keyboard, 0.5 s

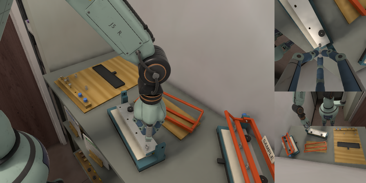R 47 475 375, 2 100 -1, 84 -2 -54, 9, tips 0 -13 146, 11 6 146, -11 6 147. Base. Camera 614, 2 63 78, 100 -3 0

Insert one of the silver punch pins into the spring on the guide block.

> f20 j1 x9
